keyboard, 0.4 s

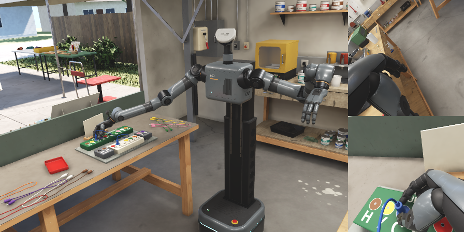R -586 815 1979, -31 68 -66, -81 18 56, 7, tips 16 30 123, 25 63 125, 6 43 72, -13 42 63. L 615 520 1369, 0 100 0, 67 0 74, 96, tips 17 13 122, 29 -106 123, 6 -107 125, -18 -107 121. Base. Camera 879, -2 33 94, 100 6 0

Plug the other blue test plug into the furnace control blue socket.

R> r16 s2 middle 0 0 1 ring 0 0 1
